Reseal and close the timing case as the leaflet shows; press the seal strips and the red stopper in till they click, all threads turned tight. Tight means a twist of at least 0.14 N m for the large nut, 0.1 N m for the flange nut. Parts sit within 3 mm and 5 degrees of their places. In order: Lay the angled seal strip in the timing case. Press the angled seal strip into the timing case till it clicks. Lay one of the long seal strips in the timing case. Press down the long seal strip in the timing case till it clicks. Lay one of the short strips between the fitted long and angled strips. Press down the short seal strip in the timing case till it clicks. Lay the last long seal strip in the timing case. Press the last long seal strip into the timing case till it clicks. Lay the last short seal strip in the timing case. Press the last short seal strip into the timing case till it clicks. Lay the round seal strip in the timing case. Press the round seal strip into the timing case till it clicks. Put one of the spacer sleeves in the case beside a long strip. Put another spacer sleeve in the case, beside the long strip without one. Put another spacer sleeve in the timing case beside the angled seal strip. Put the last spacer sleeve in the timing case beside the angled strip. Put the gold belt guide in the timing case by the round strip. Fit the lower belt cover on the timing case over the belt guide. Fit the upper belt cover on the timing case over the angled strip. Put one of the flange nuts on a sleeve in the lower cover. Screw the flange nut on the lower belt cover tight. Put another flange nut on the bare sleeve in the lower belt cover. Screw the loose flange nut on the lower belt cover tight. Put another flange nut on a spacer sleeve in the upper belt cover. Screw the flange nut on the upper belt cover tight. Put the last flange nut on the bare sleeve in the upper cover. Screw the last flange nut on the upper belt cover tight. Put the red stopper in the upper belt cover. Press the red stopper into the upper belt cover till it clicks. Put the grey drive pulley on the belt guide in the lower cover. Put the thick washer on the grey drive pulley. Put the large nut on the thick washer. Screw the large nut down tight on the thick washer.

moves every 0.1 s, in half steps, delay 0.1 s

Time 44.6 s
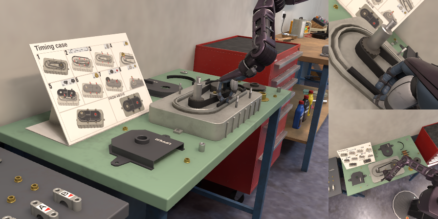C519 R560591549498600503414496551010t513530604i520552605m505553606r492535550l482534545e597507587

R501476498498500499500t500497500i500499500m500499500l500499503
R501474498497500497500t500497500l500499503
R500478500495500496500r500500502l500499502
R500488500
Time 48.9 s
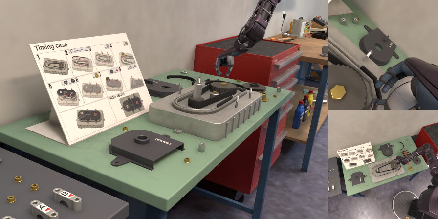C519 R567583612500600500414500552018t512524605i520554606m505555605r492534556l482533550e620493636

R516530618
R515532619
R515536619
R515540617
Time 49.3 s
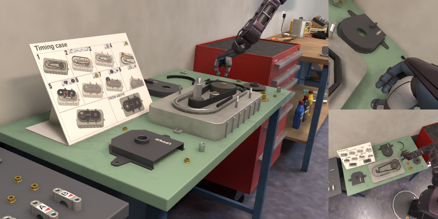C519 R570589635500600500414500552018t512524605i520554606m505555605r492534556l482533550e629493642

R514542608
R511540587
R508536559
R506522531
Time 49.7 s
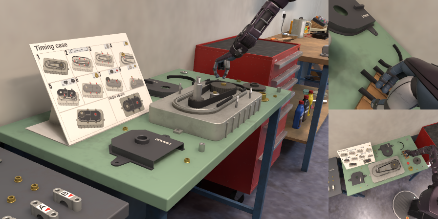C519 R572597655500600500414500551018t512524605i520554606m505555605r492534556l482533550e630498642

hold
hold
hold
hold
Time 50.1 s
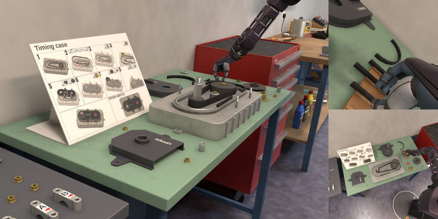C519 R573600660500600500414500552018t512524605i520554606m505555605r492534556l482533550e630501641

R501514498
R501528498500502500500
R501534496
R500526497
R500514497
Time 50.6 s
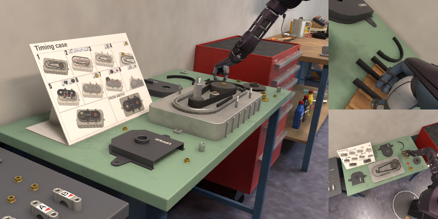C519 R573604660500600500415500552018t512524605i520554606m505555605r492534556l482533550e629504639

hold
hold
hold
R500500497t500506500i500493500m500495500
hold
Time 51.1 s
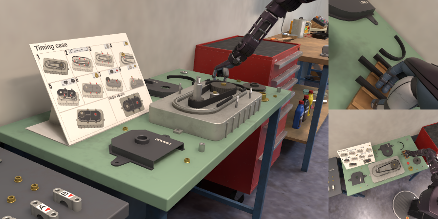C519 R573606660500600500415500552018t512524605i520554606m505555605r492534556l482533550e629507638

Rt500506500i500492499m500495500
R503500497t500505500i500498499m500495500
Rt500506500m500495500
Rt500506500m500494500
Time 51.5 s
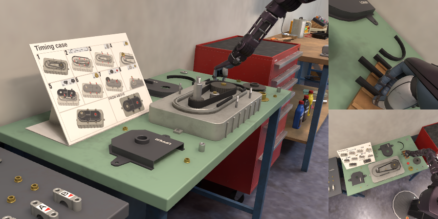C519 R572606660500600500415500552006t512530605i520547606m505549606r492534556l482533550e629507638

R503502497t500501499m500493499
Rt500505498i499497499m500496498
Rt501511496i499494498m499494496r500500498l500500499
Rt502517494i498492497m499492495l500500498
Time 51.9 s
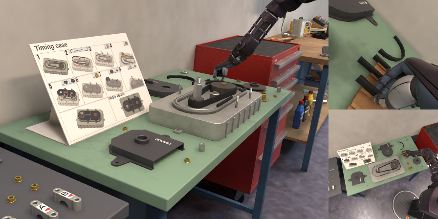C519 R572605660499600501415499552004t512532605i520548605m506548607r492534556l482533550e629507638

Rt502517493m499491495r500500497
R501488493t502514495i499494498m500492496l501500498
R497462487t502511496i499495499m500492497r500500498l501500498
R490438465t501508497i499495498m500493497r500500498
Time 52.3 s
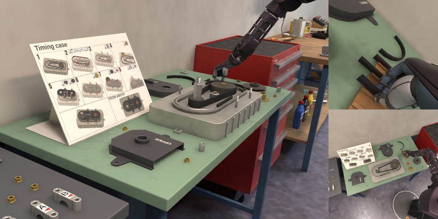C519 R572605660500600500415500552001t512535604i520548605m505549606r492534553l482533548e629506638

R483426439i499496498m499495498r500500498l500500498
R476432410t501508497m499496498r500500498l500500498e494448511
R474440397500500500500t501507498r500500498e490460502
R476450391502500501500i499496499m500497499r500501499l500501499e485476496
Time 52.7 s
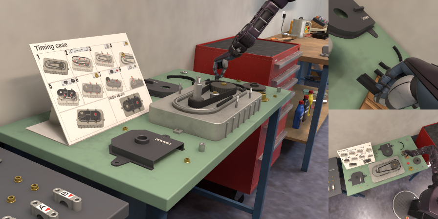C519 R569593650500600500415499552001t512534604i520547605m505548606r492534550l482533545e630496642

R481456388i499497499e484486492
R487460385t501507498e477494486
R490462380l500500501e471494481
R496466380500500503500e464496475
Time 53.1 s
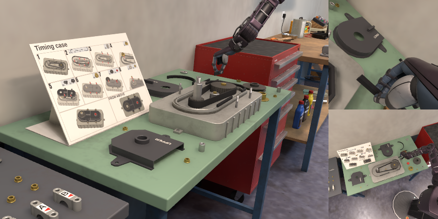C519 R566585629499600501415498553002t512534605i520548605m506548606r492535549l482534544e626492641

R503470380e462502471
R509474380e460504467
R516480381
R522486380t501506498
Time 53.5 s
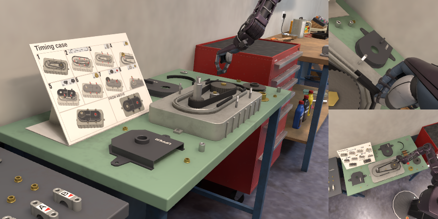C519 R566579607498600502415497553002t512534605i519548605m506548606r492535550l482534545e619492635

R530496382502500501500
R535510386e453530438
R539530394e454536428
R532544418e461532431
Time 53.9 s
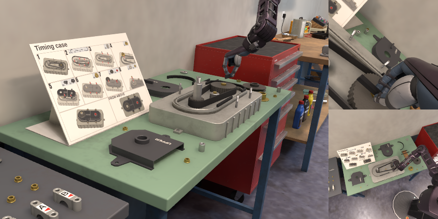C519 R570578585497600502415496553002t512534605i519548605m506548606r492535550l482534545e611497625

R524552450e477534447
R514542477e490526468
R506526492
hold
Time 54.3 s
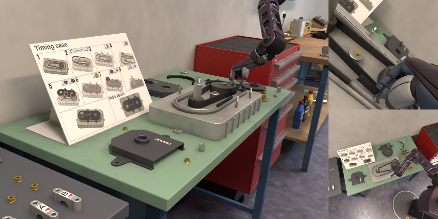C519 R575587574497600502415496553002t512534605i519548605m506548606r492535550l482534545e605503614

hold
hold
R500502497504498495500
R498508496506498489500
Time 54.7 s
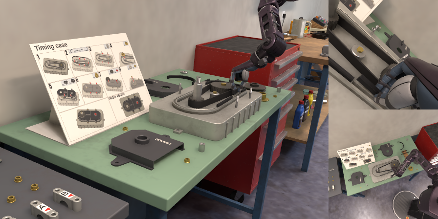C519 R575588574497600502415496552002t512534605i519548605m506548606r492535550l482534545e605504614

R498514496
R500516497
hold
hold
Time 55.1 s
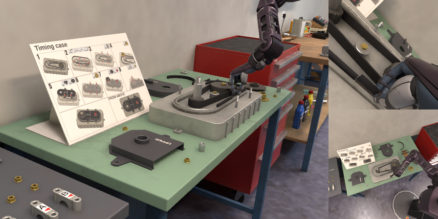C519 R575590574502600505414499552002t512534605i519548605m506548606r492535550l482534545e604505612

hold
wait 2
R501502498t500503499i500499500m500499499
Rt501500500i500499500m500499500
Rt500498500i500502500m500502500
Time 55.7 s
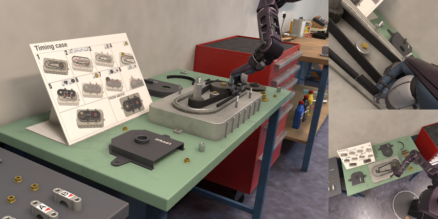C519 R575591574502600505414499552002t512533605i520548605m506548606r492535550l482534545e605505611

R501498498t500496500i500504500m500505500
R501498498t500493500i500507500m500507500r500500501l500500501
R501494498i500503500m500507500r500500503l500500502
R502484501t500497500l500500502
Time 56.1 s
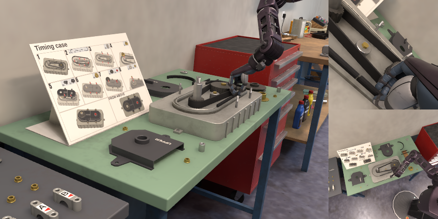C519 R575591573502600505414499552009t512529605i520552605m505549605r492535550l482534545e605505611

R502476501496500502500m500506501r500500503
R502474501493500502500m500501500l500500501
R503478500492500504500m500498500r500500502l500500501
R503486497495500503500l500500501
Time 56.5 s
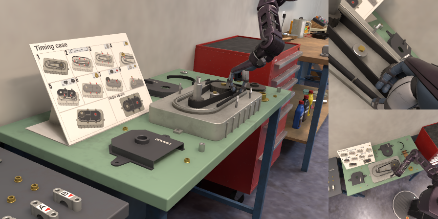C519 R575587574501600503414499552016t512526605i520553605m506556605r492534553l482534547e605503614

Rm500498500l500500501
R501498498r500499501l501499502
hold
hold
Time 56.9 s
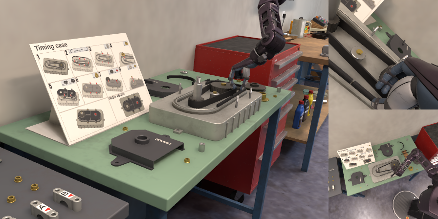C519 R575586574499600500414500552015t512526605i520553605m506553605r492534555l482534549e606502615

hold
Rt500506499i500496500m500495500
R503500497
R503504497t500506500i500496500m500495500
R501506498t500504500i500495500m500495500
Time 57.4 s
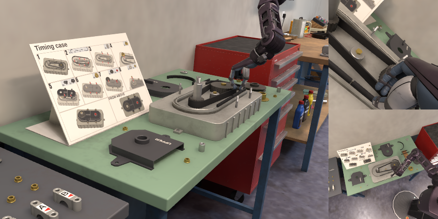C519 R575586574500600500414500552007t512530604i520550605m506549605r492534555l482533550e606502615

R501506498t500504500m500495500
R501508498t500505500i500495500m500495500
R501510498t500502499i500499499m500499499
R501512498t501507498i499496499m499496498r500500499l500500499e497500495
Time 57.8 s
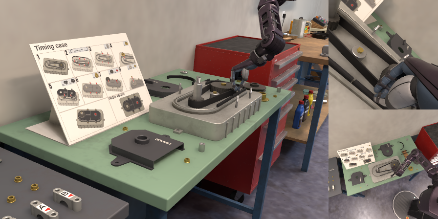C519 R575587574500600500414500552000t512535605i520545605m506544606r492534555l482533550e606503615

R501512498t501513495i499494498m499493497r500500497l500500498
R503512497t501511496
R504514498500500497500t500503499i500498499m500498500r500500497l501500498
R505518497t500505498i499497499m500498499l500500498
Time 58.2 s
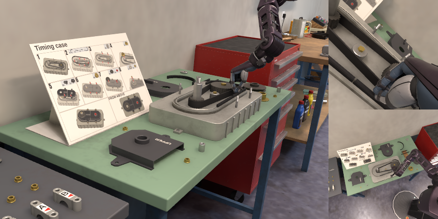C519 R575589574499600500415499552000t513537604i520543605m505541604r492534553l482533548e605504614

R505520497t501507498m500497499r500501498
R505524497t501509497i499496499l500501499
R498500499500500500500t501506498i499497499l500501499
hold
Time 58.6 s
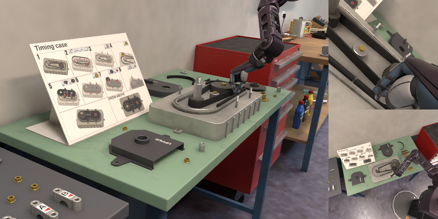C519 R575589574499600500415499552000t513537604i520543605m505541603r492534551l482533546e605504614

Rt500507498
hold
Rt500507498
hold
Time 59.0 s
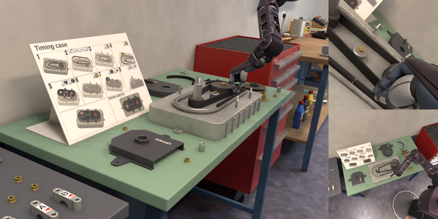C519 R574589574500600500415500552000t513536604i520543605m505541604r492534551l482534546e605504614

R501490506t500505498i499498499m500499500l500500501
R499468520t500499499i500502500m500504501r500500502l500499502
R494452545t500492500i501507500m500509501l500499503
R491450576t500490500i501508500m500510500l500499503e532450568
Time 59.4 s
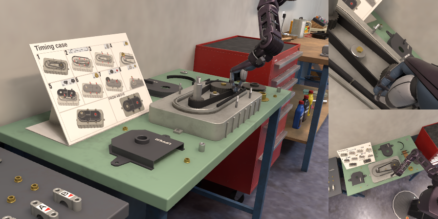C519 R574587575500600500415500552000t513536604i520544605m505542605r492534551l482534547e606502616

R489460600i500507500r500500502e545452577
R486470613e555456577
R486482613e559466570
R486492613r499500502
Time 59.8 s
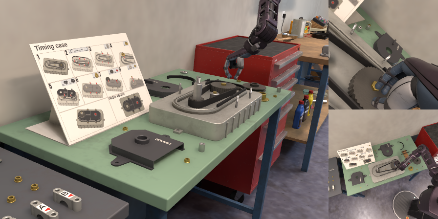C519 R572579592500600500415500552013t513527604i520552605m505552605r492534554l482533549e614494629

R489504598
R491516573
R495520543
hold
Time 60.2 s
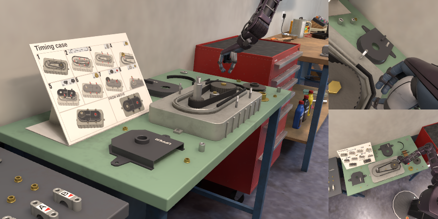C519 R569579611500600500415500552014t513526604i520553605m505552605r491534555l482533550e622491638

hold
hold
hold
R501500498
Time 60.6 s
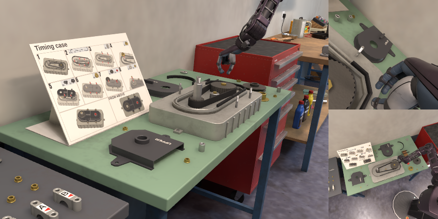C519 R569581614500600500415500552014t513526604i520553605m505552605r491534555l482533550e623491638

B501499500
B507493501
B517483503
B527473505
B529470505
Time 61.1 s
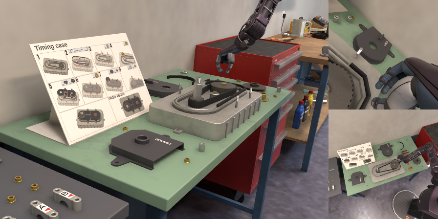C519 R567580615499600500414499552014t513526604i520553605m505552605r491534555l482533550e619491640

B523476504
B512488502
hold
hold
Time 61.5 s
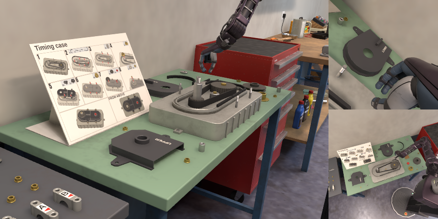C519 R551583622501600500414501551014t513526604i520553605m505552605r491534555l482533550e607491646

hold
hold
hold
hold
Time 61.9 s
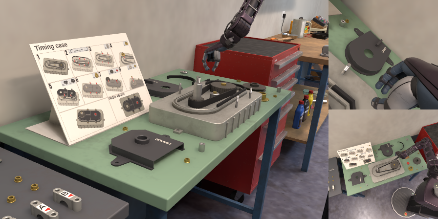C519 R554581620499600500414499551014t513526604i520553605m505552605r491534555l482533550e607491646

hold
hold
hold
hold
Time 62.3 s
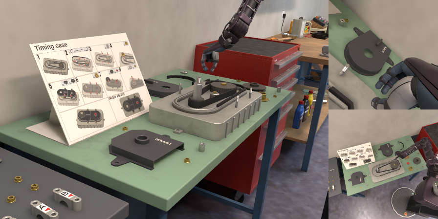C519 R553581621500600500414500551014t513526604i520553605m505552605r491534555l482533550e607491646

hold
R508506528t500498500i500502500m500502500
R518514557
R527526590
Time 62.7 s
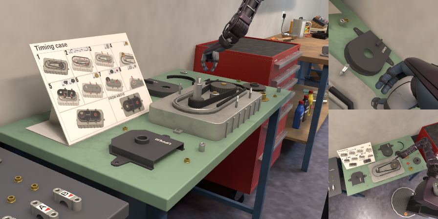C519 R554581622500600500414500551015t513526604i520553605m505553605r491534555l482533550e608491647

R531536604
R532544612500502500500
R530548611
R528550610
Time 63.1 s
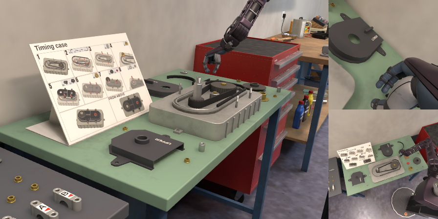C519 R559588640500600500414500551018t513524604i520554605m505554605r491534555l482533550e615492652

R529548602
R525544583
R518536562
R509522533
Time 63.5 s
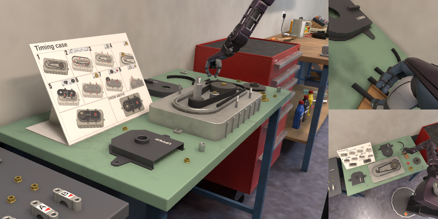C519 R564597660500600500414500551018t513524604i520554605m505554605r491534555l482533550e618496653

hold
hold
hold
hold
